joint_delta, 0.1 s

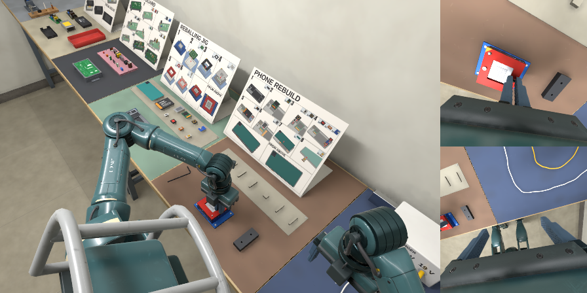R joints 114 34 -74 97 -64 115 -108, 393 -139 272, 0 0 -100, 0 -100 0, 110. L joints 115 59 -113 122 -80 82 -105, 381 238 53, 1 0 -100, 26 -97 1, 6. Torso joints 255. Base. Camera 74 -171 890, 41 55 -73, 81 -59 1

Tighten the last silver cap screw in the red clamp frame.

L478504525499495512202494 B500500500
